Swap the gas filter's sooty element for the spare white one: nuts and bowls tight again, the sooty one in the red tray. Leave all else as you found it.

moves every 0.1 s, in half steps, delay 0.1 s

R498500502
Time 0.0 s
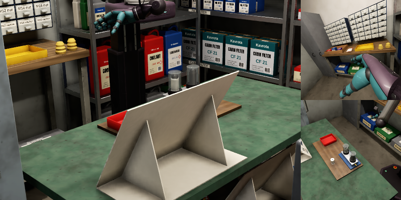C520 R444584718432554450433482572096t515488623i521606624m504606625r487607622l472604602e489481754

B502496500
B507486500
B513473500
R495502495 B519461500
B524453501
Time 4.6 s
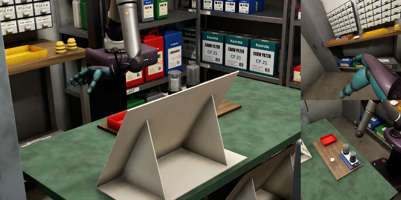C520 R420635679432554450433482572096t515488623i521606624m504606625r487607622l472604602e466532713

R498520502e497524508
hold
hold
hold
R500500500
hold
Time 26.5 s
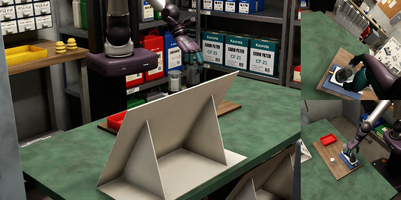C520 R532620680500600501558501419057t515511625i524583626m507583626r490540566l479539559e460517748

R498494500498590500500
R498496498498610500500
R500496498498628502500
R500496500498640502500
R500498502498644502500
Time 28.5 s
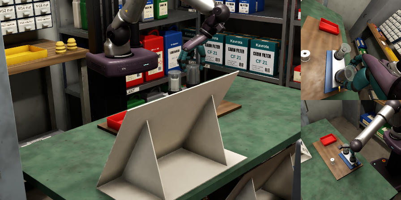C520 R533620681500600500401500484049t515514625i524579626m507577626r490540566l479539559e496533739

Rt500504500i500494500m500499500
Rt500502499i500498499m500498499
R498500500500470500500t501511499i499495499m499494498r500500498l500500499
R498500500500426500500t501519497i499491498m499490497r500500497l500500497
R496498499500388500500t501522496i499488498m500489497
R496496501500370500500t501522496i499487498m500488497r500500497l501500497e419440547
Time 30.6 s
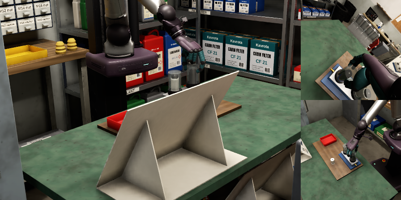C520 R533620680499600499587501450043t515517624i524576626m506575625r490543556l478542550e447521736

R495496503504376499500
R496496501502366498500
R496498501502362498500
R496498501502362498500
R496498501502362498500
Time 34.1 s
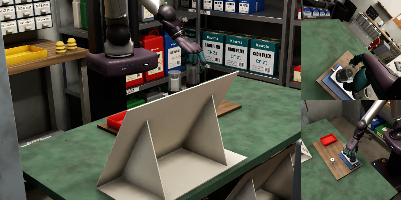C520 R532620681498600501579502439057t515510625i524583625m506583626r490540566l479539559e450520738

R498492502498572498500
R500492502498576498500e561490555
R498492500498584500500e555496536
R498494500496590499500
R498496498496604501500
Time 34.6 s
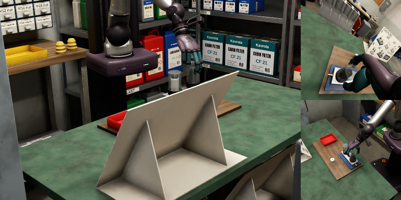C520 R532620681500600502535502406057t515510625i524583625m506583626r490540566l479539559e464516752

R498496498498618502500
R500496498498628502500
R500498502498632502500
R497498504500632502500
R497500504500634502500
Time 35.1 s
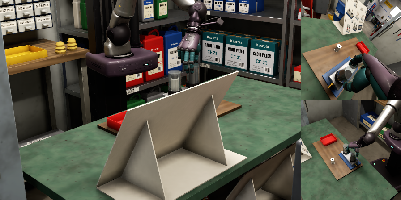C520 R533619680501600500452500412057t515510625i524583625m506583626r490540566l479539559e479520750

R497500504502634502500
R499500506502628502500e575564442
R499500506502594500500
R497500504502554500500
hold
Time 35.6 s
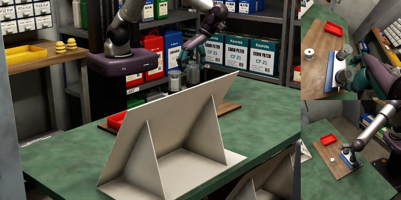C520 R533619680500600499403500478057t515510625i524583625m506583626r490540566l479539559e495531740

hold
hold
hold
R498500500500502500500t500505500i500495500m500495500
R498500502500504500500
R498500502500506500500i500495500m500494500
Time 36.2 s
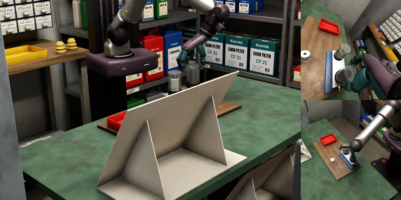C520 R533619680500600500401500483055t515511625i524581625m506582626r490540566l479539559e496533739

R498498502t500504500i500495500m500494500
Rt500504500i500495500m500494500
R498498500500492500500t501500500i499499500m500499500
R498498500500456500500t501508499i499496499m500496498r500500499
R498498500500412500500t501517497i499493498m500493497r500500497l500501498
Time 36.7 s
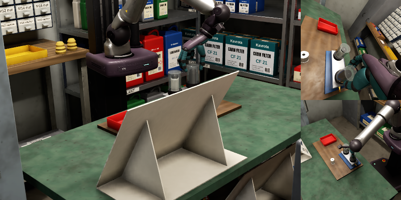C520 R533619680500600500401500485046t515514625i524576626m506576626r490540566l479539559e496533739

R498498502500382500500t501523496i499489498m500490497l501500497
R498496502500366500500t501521496m500490497r500500497l501500497
R498496502500362500500t501522495i499488498m500489497r500500497l501501497
R498496502500362500500r500500497l500500497
R498496502498362500500r500500497l500500498
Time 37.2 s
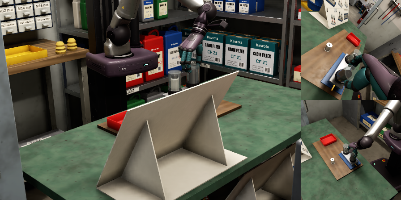C520 R533619680500600501440500420044t515517624i524576625m506575625r490540562l479539556e484523748

R497496504498364498500r500500497l500500498
R497496504498378498500
R497496504500396498500
R497498504500408498500t501521496r499501498l500501499
R498498502500418498500
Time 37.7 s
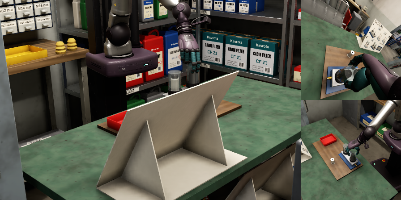C520 R533619680499600501527501404043t515517624i524576625m506575625r491540558l479540553e467517753

R498498502498422498500e435506452
R498498502500426498500i499487498m500488497r500502499l500501499
R496498501500426498500
R498498502502418498500
R497498504502408498500e379568369
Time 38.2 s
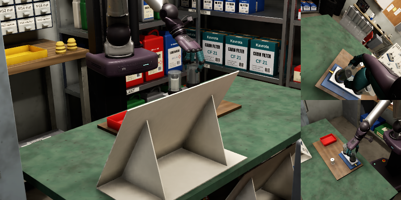C520 R533619680499600499575500434043t515518624i524576625m506576625r490542556l478541551e454518744

R497496504504396499500
R498496502504382499500
R496496501504370499500
R496496501503364496500
R496496501502362498500
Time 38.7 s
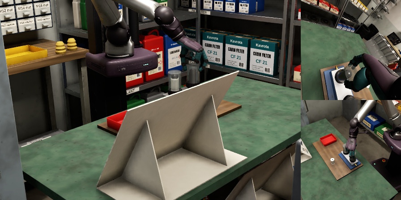C520 R533619680498600499600502503043t514517624i524576625m506575625r490542556l478541551e433537715

R496496501502362498500
R496496501502362500500
R496496501502362500500
R496496501502360502500
R496494501502360502500
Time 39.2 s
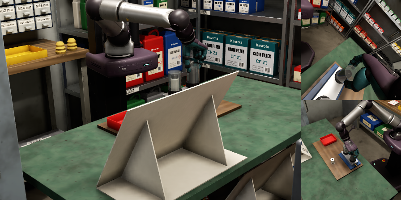C520 R533619680501600499552500585043t514517624i524576625m506575625r490542556l478541551e443561695

R498494502502378502500
R499492504502420502500e581506504
R497492504500460502500e545490508
hold
hold
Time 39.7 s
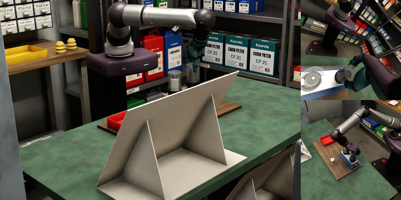C520 R533618680500600500481500598043t514517624i524576625m506575625r490542556l478541551e463566692

hold
hold
hold
R498472502500520500500
R498444502500542500500
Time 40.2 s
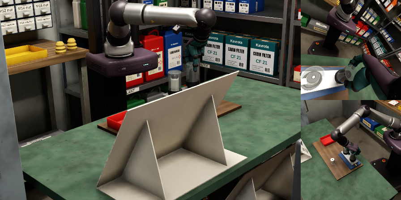C520 R532618680500600500479500598043t514517624i524576625m506575625r490542556l478541551e464565693

R498410500500568500500
R500390502500586500500
R501384504500594500500
R506392511500596498500t503522496i498488498
R523430530500590498500
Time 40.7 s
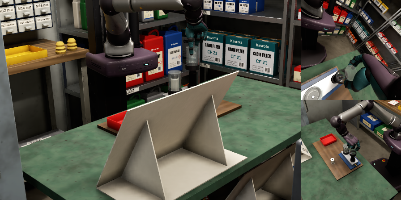C520 R533599681499600500531500595043t514517624i524575625m506575625r490542556l478541551e455555698

R542474552500586498500e444438551
R566518578500588500500e457436558
R579548595500592498500
R580578599500588498500
R572602590500578498500
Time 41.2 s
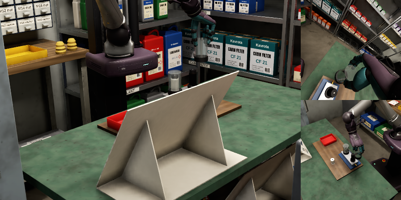C520 R544597693499600500582501557043t515516624i524575625m506575625r490542556l478541551e444540709

R550628564500556498500
R530644540498534498500
R511644520
R502630511
R499598506
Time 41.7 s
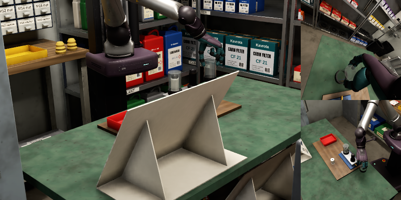C520 R553624704499600500596501528043t516516624i524575625m506575625r490542556l478541551e449535714

R497566504
R497534504
hold
hold
Rt501522495
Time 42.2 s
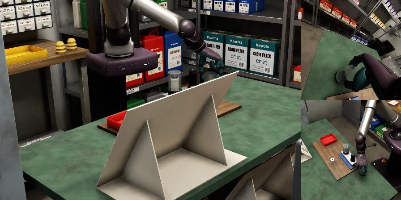C520 R553635704500600500596500528043t516516624i524575625m506575625r490542556l478541551e452540709

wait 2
Rt500511498i499494499m500495499
R498496500t501500500i500499500m500499500
Rt500498500i500502500m500502500
R498494500500506500500t500496500i500505500m500504500
R498482502500532500500t500495500i500507500m500508500r500499502l500499501
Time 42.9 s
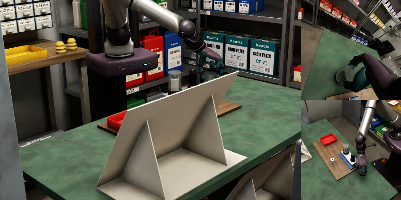C520 R553635704500600500596500528048t515514624i524577625m506576625r490542556l478541551e452540709

R498470502500562500500r500497503l501497503
R497460504500584500500t500499500r500498506l501498505
R498456502500594500500m500501500r500499504l500499503
R498454502498594500500r500500503l500500502e564416668
R500454500498584498500r500500502l500500502
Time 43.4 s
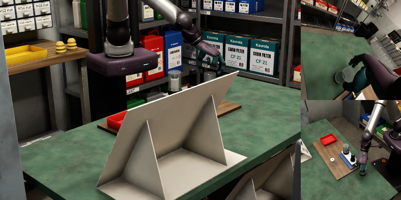C520 R553629704499600501598502480057t515510624i524583625m506583625r490540562l478539556e458526727

R500456500498574498500r500500502
R498460500498568498500r500500502l501500502
R498462500498564500500r500500502l501500502
R494462497498572500500r500500502
R493462495500582500500
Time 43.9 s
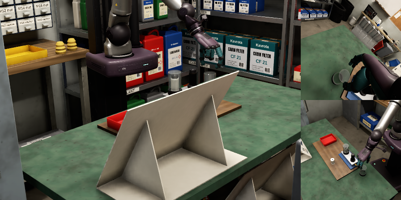C520 R553621704500600501575501434057t515511624i524583625m506583625r490540565l479539558e469517754

R492460490498592500500l500500501
R487460483498606500500
R480460476498620502500
R469466466498632502500e563520497
R461472457498638502500
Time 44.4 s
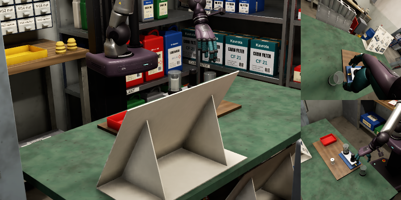C520 R551614701501600501512501401057t515511624i524583625m506583625r490540566l479539560e475517764

R450482449500640502500
R445488442501640504500
R444492439501640504500
R442494439502640502500
R443498441502638502500
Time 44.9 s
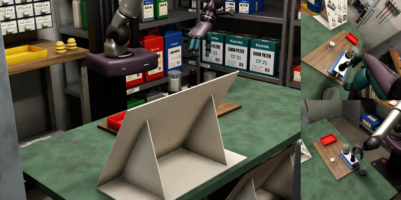C520 R541610690501600499423500436057t515511624i524583625m506583625r490540566l479539560e491524759

R445500444502636502500
R459510458504616503500
R474518473504590501500
R486518489502556500500
hold
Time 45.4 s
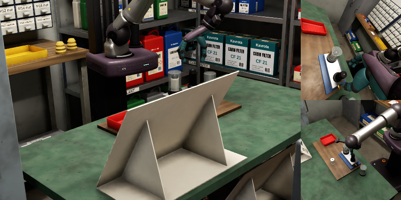C520 R533611681500600500401500514057t515511624i524583625m506583625r490540566l479539560e505536745

hold
hold
hold
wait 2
R498520500500516500500t500505500i500495500m500495500
R498538500500528500500
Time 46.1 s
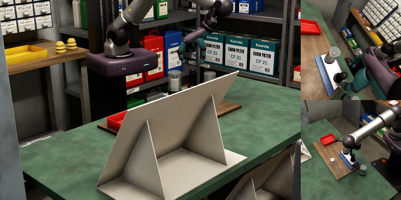C520 R533612680500600500402500522057t515511624i524583625m506583625r490540566l479539560e506538743

R498548500500534500500t500505500i500495500m500495500
R498540500500532498500t500504500i500495500m500495500
R498526502500522498500t500504500i500495500m500495500
Rt500504500i500495500m500495500
Rt499504500i500495500m500495500
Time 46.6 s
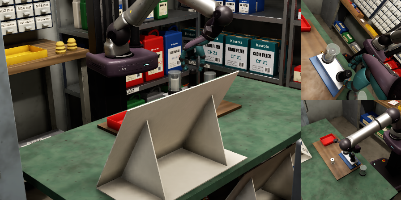C520 R533620680500600500409500541043t516517624i524575625m506575626r490540566l479539560e508542739

Rt499504500i500495500m500495500
Rt500504500i500495500m500495500
Rt500504500i500495500m500494500
Rt500504500i500495500m500494500
Rt500504500i500495500m500494500
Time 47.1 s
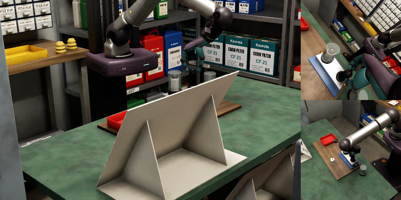C520 R533620680500600500409500542029t515523624i524567625m506567626r490540566l479539560e509543739

Rt500505500i500495500m500494500
Rt500505500i500494500m500499500
Rt500505500i500499500m500500499
Rt500506499i499497499m500495498
Rt501511497i498493498m499491497r500500497l500500498
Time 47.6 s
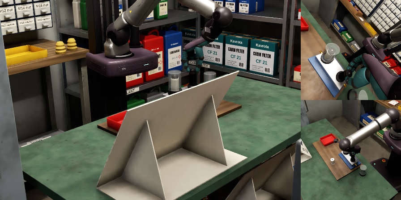C520 R533620680500600500409500542020t515528625i524563626m506564626r490540566l479539560e508543739

Rl501500497
Rt501512496i499492497r500500497
R498500500500496500500t501514496m500491496r500500497l501501497
R498500500500480500500t501516495i499492497m500490496r500500497
R498500500500460500500r500500497l500500498
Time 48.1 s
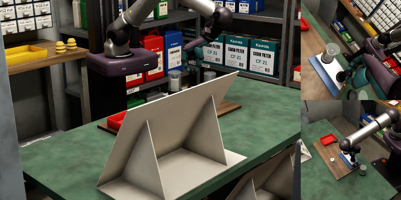C520 R533620680500600500409500541019t515528624i524562625m506563626r490540562l479539556e509543739

R498498500500436500500r500500497l500500498
R498498500500416500500l500500498
R498498500500394498500e460444552
R498498500498374498500r500501498l500501498
R498498500498362500500
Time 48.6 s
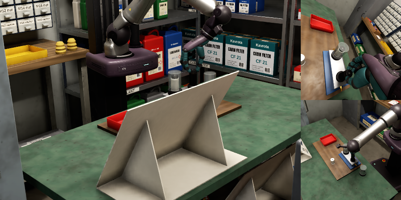C520 R533620680500600501401500488018t515529624i524562625m506562626r490540558l479540553e506537745

R498498502498356500500t501513496i498493498m500492497
R498498502498356500500t501515496i498492498m500491497r499501499l500501499
R498498502500356500500t501517495m500491496
R499498504498356500500r499502499l500501499
R499498504498358500500
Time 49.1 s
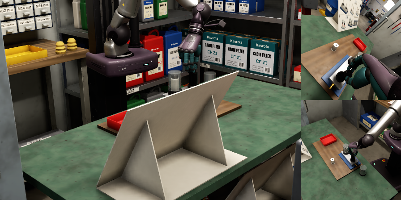C520 R533620680500600501459501409018t515528624i523561626m506561625r490541556l478541551e488522756

R497498504498376498500
R497498504500394498500
R497500504500408498500
R496498501498418498500
R496498501498426498500
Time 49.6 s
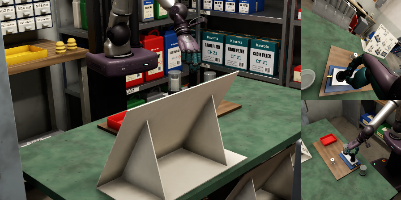C520 R533620680499600501540501408018t515529624i524562626m506562625r490543556l478542551e471517757

R496498501500432498500
R496500499500434498500e441508441
R496500499502432498500
R496500499502424498500
R498500500502418498500e423534407
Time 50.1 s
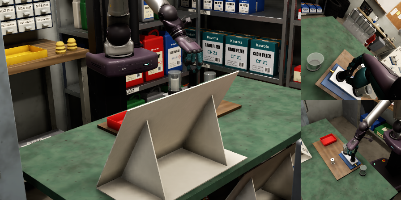C520 R533620680498600499579501439018t515529624i524562626m506562625r490543556l478542551e459517747

R498498500503410496500
R498498502505394497500
R498498500505376497500
R496496499505362497500
R496498499505356497500t500516495m500492497
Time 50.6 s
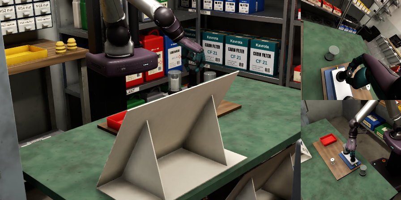C520 R533620681499600499600502508018t515529624i523562626m506561625r490543556l478542551e444527726

R496498499502356498500
R496498499502356498500
R496498499502356500500
R496498497504356503500
R496498497504356503500
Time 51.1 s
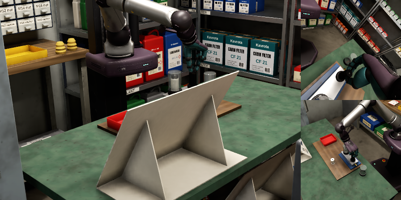C520 R533620681501600498543501590018t515529624i524562626m507562626r490543556l478542551e449548702

R498498498504364503500
R498498500504402503500i499490497
R498498500502446502500
hold
hold
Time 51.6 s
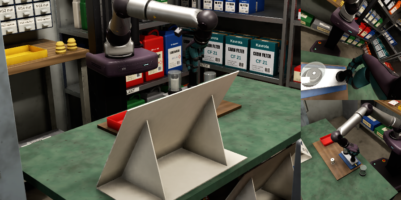C520 R533620681501600500472500596018t515529624i525562626m507562626r490543556l478542551e467558697

hold
hold
R496498499502498502500t500508498i499495498m500496498
R496498499502496502500t500499500i500499500m500499500
Rt500498500i500502500m500502500
R496498499500502500500t500496500i500504500m500504500
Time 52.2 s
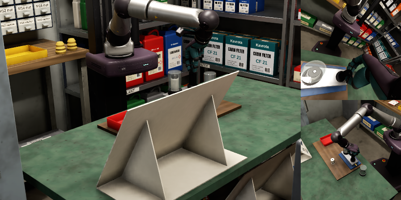C520 R533620681500600500469500595019t515528624i525563626m507563626r490543556l478542551e469558697

R496498499500516500500t500492500i500510499m500509499r500499502l500499501
R498498500500538500500t500494500i499509499m500509499r501497503l501498505
R498498502500574500500t500498501i499505500m500505500r500498506l500499504
R498500502500608500500t500501500r500499504l501498504
R496498501500632500500t500501500i500499500m500499500r500500503l501499504
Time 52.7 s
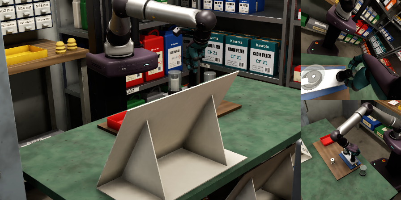C520 R533620680500600500487500599036t515521624i524573625m507573625r490540559l478540554e465557697

R496498501500642498500i500499500r500500502l501499504
R498496502500644498500r500500502l500501503
R498498502502646498500r500500502l500500502
R498498502500646498500r500500502
R498498502500646498500r500500502
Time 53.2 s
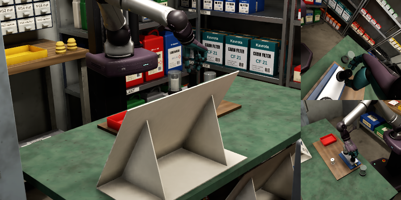C520 R533620680499600499574501567034t515522624i524572626m507572625r490540564l478539559e446542707

R496500501500646498500r500500502
R496500501498642498500
R496500499498624498500
R498498500498604498500
R498496500498590498500
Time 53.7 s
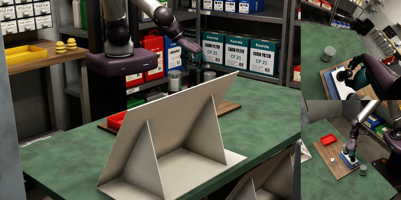C520 R533621680498600501596502473034t515522624i524572626m507572625r490540566l479539560e448523733

R498494502498582498500e570470587
R498492502496576499500
R500494502498572500500e558488565
R500494502498568500500
R500496500498570500500
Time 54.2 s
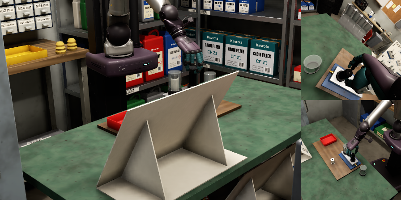C520 R533621680499600501565501424034t515522624i524572626m507572625r490540566l479539560e463517750

R498496500498580500500
R498496500498590500500
R498496500498600502500
R498496498498616502500
R498496498498630502500
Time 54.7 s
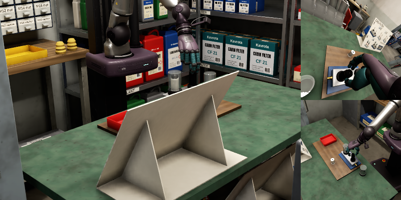C520 R533620681501600502513502401034t515522624i524572626m507572625r490540566l479539560e474517758

R498498500498640502500
R497500504500644502500
R499500506502644502500
R499500506502630502500
R499500506502590502500
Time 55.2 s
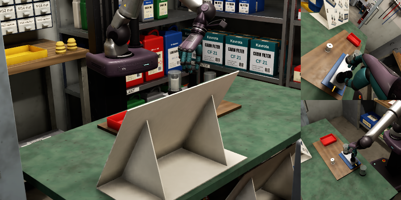C520 R533620680501600499425501434034t515522624i524572626m507572625r490540566l479539560e494526755

hold
hold
hold
hold
R498500500502504500500t500502500i500497500m500498500
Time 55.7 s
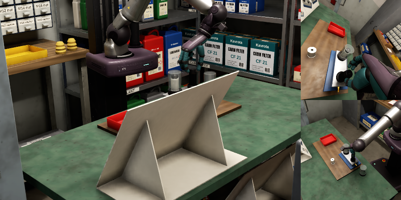C520 R533620680500600499405500468034t515522624i524572626m507572625r490540566l479539560e502532751

R498500500502506500500t500504500i500494500m500495500
Rt500504500
Rt500504500i500494500m500495500
Rt500504500i500494500m500495500
Ri500494500m500495500
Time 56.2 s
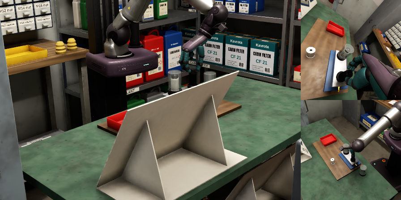C520 R533620680500600500405500470024t515526624i524565626m507567625r490540566l479539560e503533750

Rt500499500i500494500m500498500
R498498502500492500500t500503499i499498499
R498498502500456500500t501510498i499496498m499496498r500501498l500501498e471476513
R498500502500414498500t501514497i499495498m499495498r500500497l501500497
R498498502498384498500t500510497i499495498m500496498r500500497l501501497
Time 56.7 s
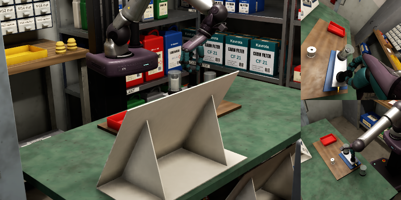C520 R533620680499600501407500464020t515528624i524562626m506564625r490540566l479539559e501532751

R498498502498370498500t500510497m500496498r500500497l501501497
R498498502498364500500t500512497i499494498m500495498r500500497
R495498503498364500500t500513496r500500497l500500498
R495496503498370500500r500500497l500500498
R495498503498378500500l500500498
